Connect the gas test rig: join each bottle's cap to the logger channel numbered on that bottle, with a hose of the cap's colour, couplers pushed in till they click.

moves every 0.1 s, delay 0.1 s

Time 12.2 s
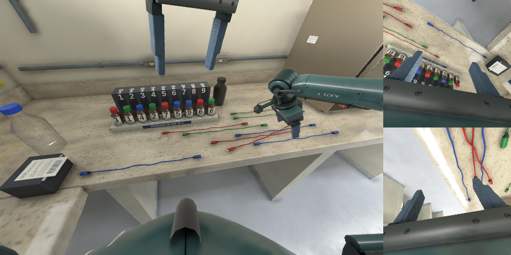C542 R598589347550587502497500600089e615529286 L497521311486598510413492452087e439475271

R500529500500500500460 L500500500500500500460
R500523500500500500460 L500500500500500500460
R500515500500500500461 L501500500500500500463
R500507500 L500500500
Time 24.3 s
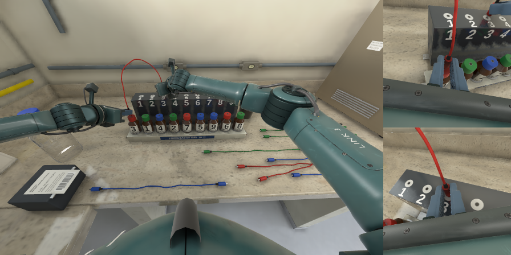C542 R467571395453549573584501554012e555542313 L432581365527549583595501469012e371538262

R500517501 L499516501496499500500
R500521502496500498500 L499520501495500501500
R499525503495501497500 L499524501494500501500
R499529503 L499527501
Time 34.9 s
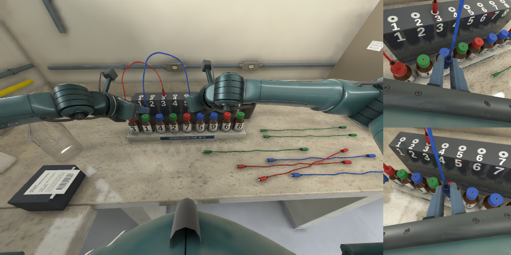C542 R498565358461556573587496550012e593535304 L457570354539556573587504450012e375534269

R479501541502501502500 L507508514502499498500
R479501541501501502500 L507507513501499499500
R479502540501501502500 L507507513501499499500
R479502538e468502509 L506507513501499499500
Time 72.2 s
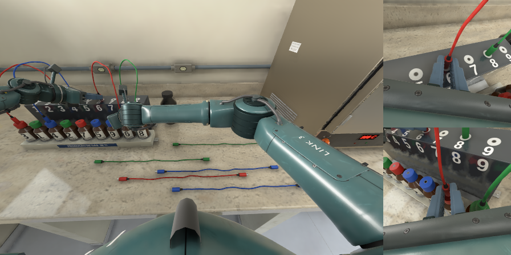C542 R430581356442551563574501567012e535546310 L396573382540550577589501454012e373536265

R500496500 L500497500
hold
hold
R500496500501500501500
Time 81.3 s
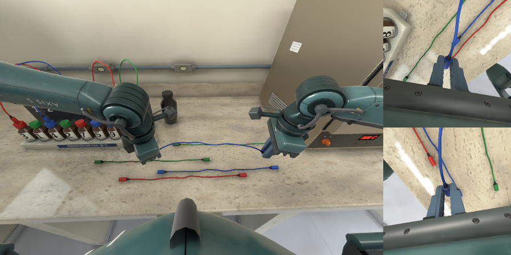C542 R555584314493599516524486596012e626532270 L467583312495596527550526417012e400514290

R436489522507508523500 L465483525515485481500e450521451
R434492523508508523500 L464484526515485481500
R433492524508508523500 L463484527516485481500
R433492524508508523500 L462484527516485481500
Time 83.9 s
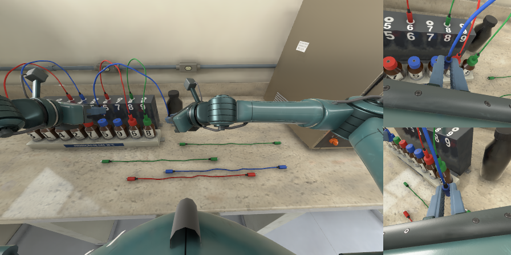C542 R480571341432550553561500579012e592544305 L423563341520550584597500477012e365540236

B499535500
B500536499
B500537499
B500537500
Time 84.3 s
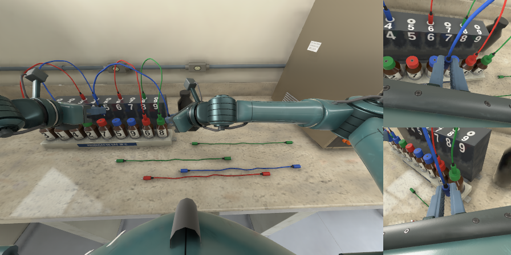C542 R480571341432550553562500579012e592544305 L423563342520550584597500477012e365540237

L500500500 B499536500
B500534500
B500531500
B500527500
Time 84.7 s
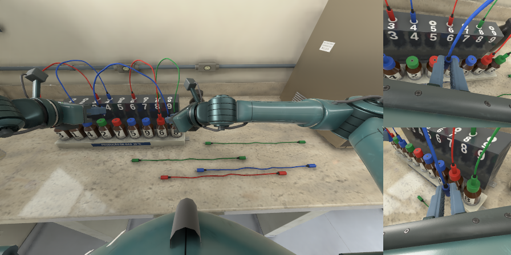C542 R480571341432550553562500579012e592544305 L423563342520550584597500477012e365540237

B499523500
B500518500
B500513500
B500507500
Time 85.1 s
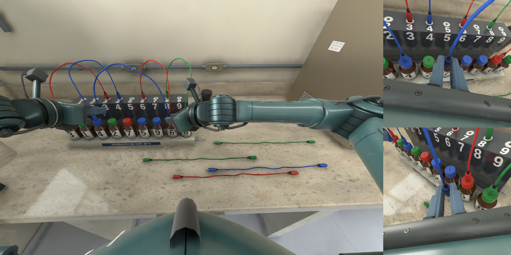C542 R480571341432550553562500579012e592544305 L423563342520550584597500477012e366540237

hold
hold
hold
hold
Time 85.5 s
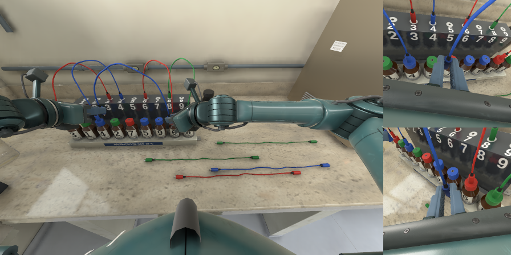C542 R480571341432550553561500579012e592544305 L423563342520550584597500477012e365540237

hold
R492498503 Le500494500
R483495506
R470492511 L500500501
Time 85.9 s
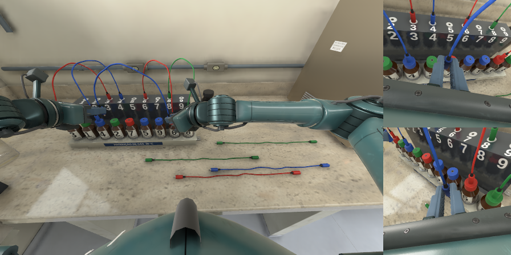C542 R479572341432550553562500579012e591545305 L423564342520550584597500477012e365540237

R461491514 L500500503
R461491515e460492513 L502499510
R468496514 L504499518
R477501512 L507500529
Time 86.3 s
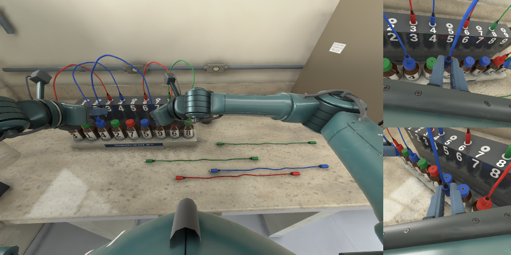C542 R467570346432550553561500579012e577543311 L423565343520550584597500477012e366540238

R484504510 L509501537
R488507509 L510502540
R489508509 L510501540e512487538
R488507508 L509501540e514487536
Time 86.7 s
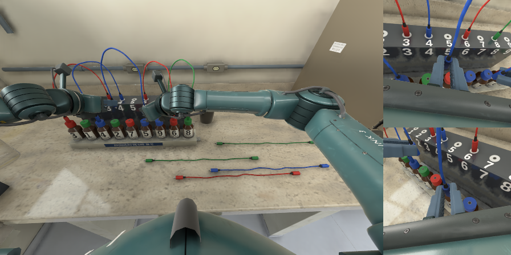C542 R457570351432550553562500579012e568543312 L427565358520550584597500477012e368535253

R489507509 L509501539
R490507509 L509502538
R490506508 L508501535
R492505505 L506501527
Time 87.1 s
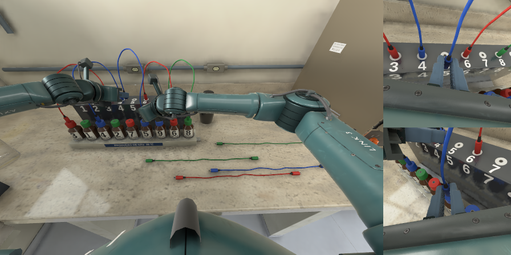C542 R452574355432550553561500579012e563545313 L431566375520550584597500477012e375531268

R495503503 L504501517
R498501502 L502500508
hold
R500500500 L499499500
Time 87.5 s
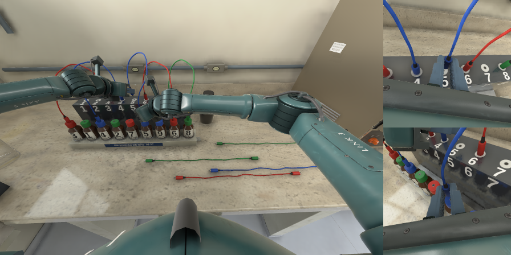C542 R450575357432550553562500579012e560546313 L433566383520550584597500477012e379531275

hold
hold
L500500500
hold
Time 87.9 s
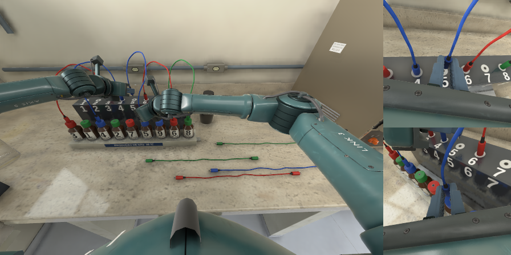C542 R450575357432550553562500579012e560546313 L433566383520550584597500477012e379531275

hold
R500503500 L500503501
R501505500500500501500 L500506501501500501500
R501507500 L500508501
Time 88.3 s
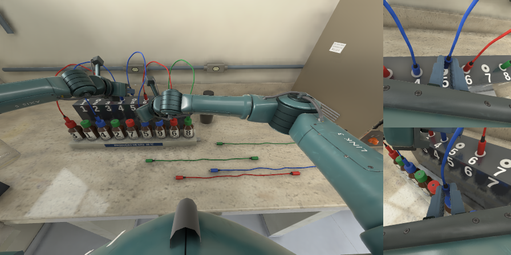C542 R450576357432550553562500579012e560546313 L432567383520550584597500477012e379531275

R501507500499500501500 L501508501
R500506500 L500506501
R500506501 L500505500e501497501
R500506500 L500506500e501497501
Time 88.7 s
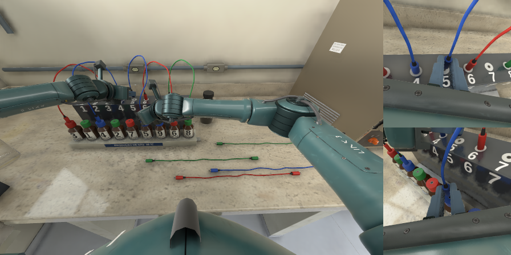C542 R450579357431550553562502579012e561549313 L433570384520550585597501477012e379533276

R500506500 L501506500500500501500e501502502
R500506500500500499500 L500507500499500501500
R500507500 L500509500498500500500
R500511501498500498500 L499513501497500500500
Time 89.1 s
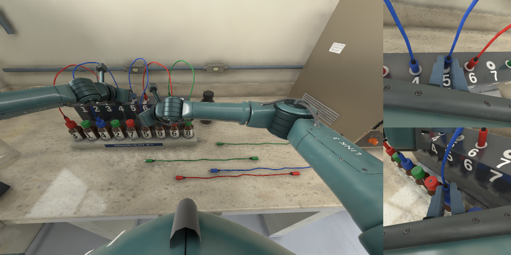C542 R450581357431549553561501579012e561550313 L433571384519549585597502477012e380533276

R500514501 L499517501496499500500
R500518501497501497500 L499521501495499501500
R499522501496501497500e496501500 L499525502495500501500
R499525502495500496500e495502500 L499530502494500501500
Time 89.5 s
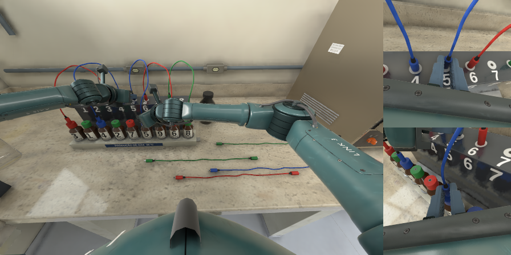C541 R449582358431549553562501579012e560552314 L432573384519550585597502478012e380534278

R499528502e495504500 L498533502493500500500
R499528502 L499530502
hold
hold
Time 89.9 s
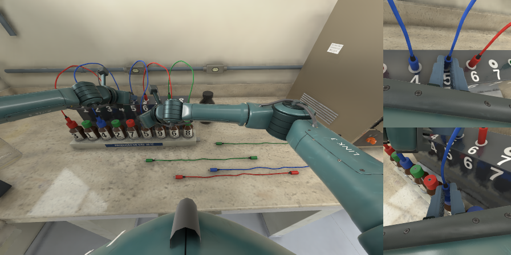C541 R449582359431548554562501579012e559551315 L432574385519549585597501477012e379535279

hold
R499527502494500495500
R499528502
R499528502
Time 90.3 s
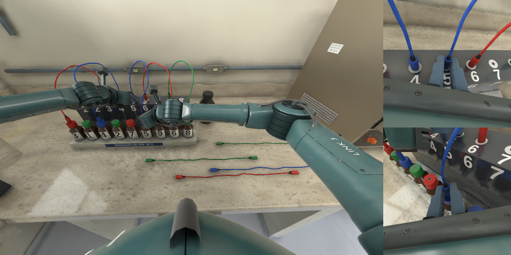C541 R449583359431549553562501579012e559551314 L432574385519549585597501477012e379535279

hold
hold
hold
hold
R499519502496500496500 L499522502493500501500
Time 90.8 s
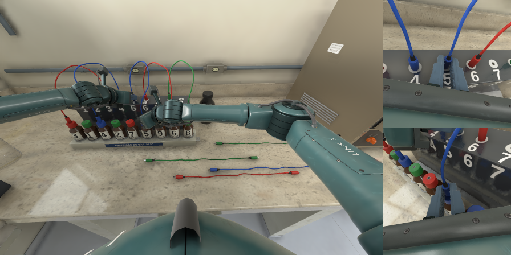C541 R449583359431549553562501579012e559551314 L432574385519549585597501477012e379535279

R499512501497500497500 L499514502495500501500
R499506501498500498500 L500507501497500501500
R500501500500500500500 L500501500499500500500e499496498
R500498500 L500499500500500500500e501495501
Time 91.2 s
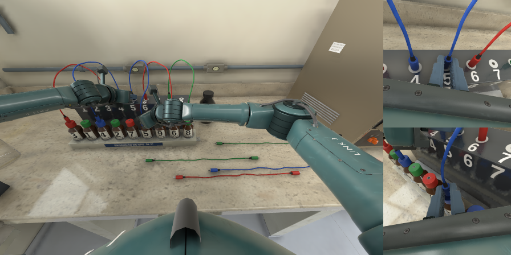C542 R450583357431550553561501579012e560551313 L432573384519550585597501477012e379534277

R500497500 L500497500
hold
R500496500
hold
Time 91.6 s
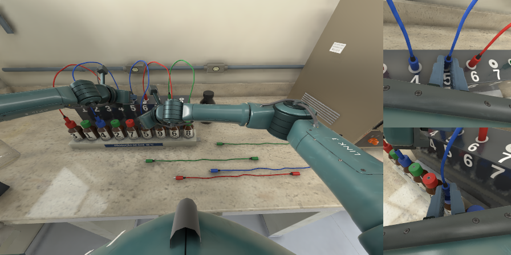C542 R450583357431550553561501579012e561551312 L433574383519550584597501477012e380534276

hold
R500496500501500501511 L500497500501500500511
hold
hold
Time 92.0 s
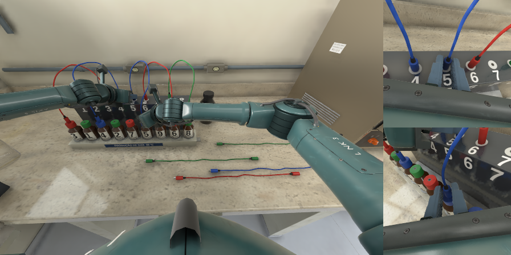C542 R450582357431550553561501579017e561551312 L433573383519550584597501477016e380533276

R500504500
R500503500 L500502499
R501501499 L500500498
R504497497 L499497496
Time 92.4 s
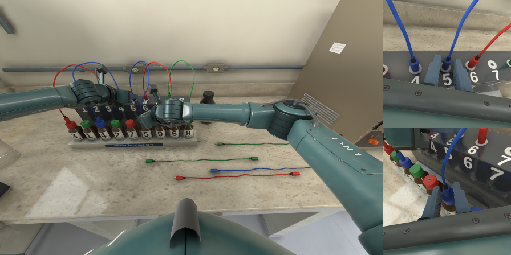C542 R450582357431549553561501579023e561551313 L433573383519550585597501477023e380534276

R507493495 L498493492
R510489492 L496490483
R513486489500500499500 L494488473499501501500
R514484489499500498500 L492489462498501502500
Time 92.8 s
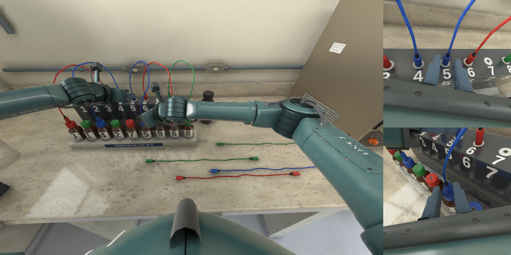C542 R453579354431550553562501579023e564550312 L431569378519550585597502477023e377533273

R514484489498499496500 L489491451497502503500
R513485490499498495500e512478500 L488494444497503503500
R514487490499498495500 L488495441497504504500
R520490489497497493500 L495498445495505506500
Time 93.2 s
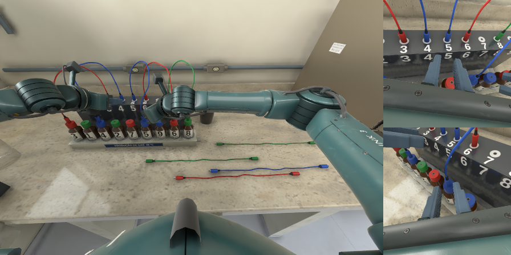C542 R459572350433554551560499580023e569543312 L427565357520553582596505474023e370534256

R531494488496496489500 L504502453492507509500
R544500486495495486500 L516507464489509512500
R555506484494494482500 L527510474487512515500e505484517
R562509483493493480500e537479483 L534512481486513517500e510477534
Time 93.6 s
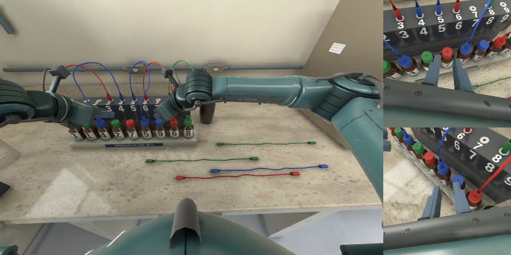C542 R474570344440567544555494583023e579534310 L430566339520566573592514462023e367537245

R566509482493492479500 L535512483485513518500e515473541
R567509482493492478500 L535513482485514518500
R567509482493492478500 L534512483485514517500
R567508482493492478500 L534511483485513517500
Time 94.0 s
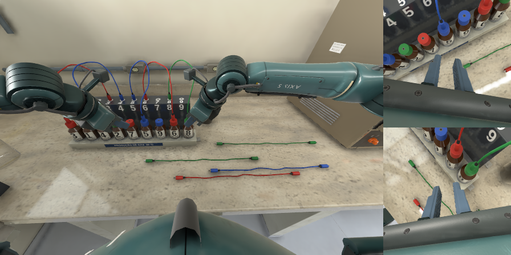C542 R501573336460586531542487590023e594527302 L445571331513584553576526441023e372526260

R568508482493493478500 L534511483485513518500
R568508483493493478500 L534511483486513517500
R567507483492493479500e523495479 L533510483486513517500
R565509484493493479500e521496479 L531511484486513516500
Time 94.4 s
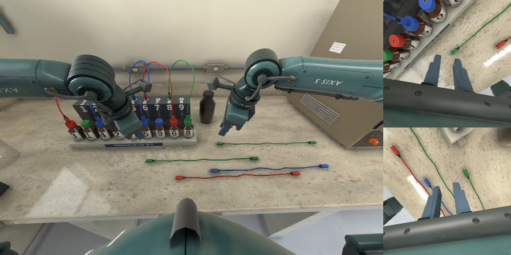C542 R530576329485597519528486595023e606525293 L459575324498594533556528422023e387515279

R561512485494493481500 L529514485487512515500
R555516486494494482500 L526518486488511513500e546495528
R548520489495495485500 L522521489490509512500
R543524490496496486500 L520524490492508510500
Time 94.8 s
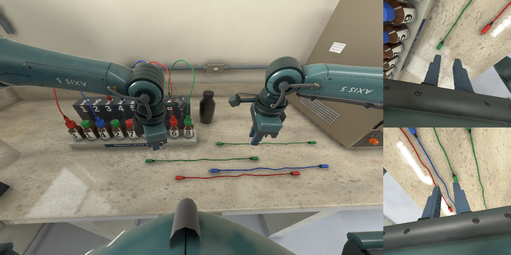C542 R554582322509599510515489598023e615525285 L471582318482597517536522409023e407511293

R541526491496496487500 L519526490492508510500
R540526491496496488500 L519525491492508509500
R539525490496496488500 L519525492492507509500
R539525490497496488500 L519525491492507509500
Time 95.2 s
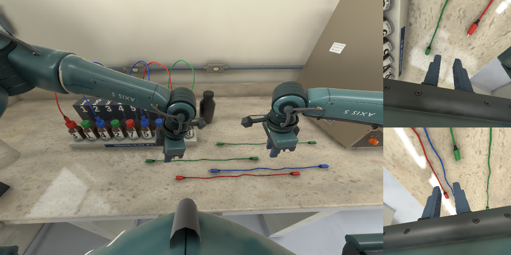C542 R571593318526596505507493599023e621530279 L480593314469595508522515404023e424514302

R539524491497496488500 L519525491492508510500
R538524491496496488500e507507489 L519524491492508509500
R536523491496496489500 L518523492493507509500
R529518493497497491500 L514519493494506507500
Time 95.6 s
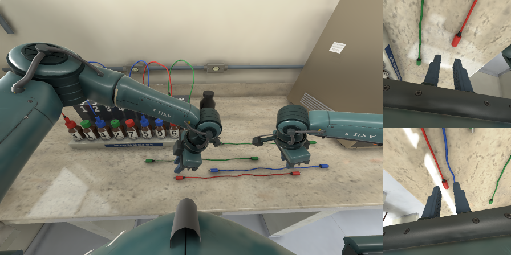C542 R588603314543590502500497600023e625534273 L488603310456590501510506401023e441522307

R521513495498498493500 L510513495495504505500
R513508497499499496500 L506508497497502503500
hold
hold
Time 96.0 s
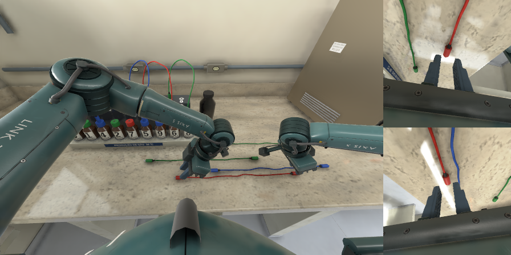C542 R596608312550587501497500600023e626537270 L492608308450586498505500400023e451528308

hold
R502504500 L498504501
R505509501 L495508501501501500500
R507513500 L493512501
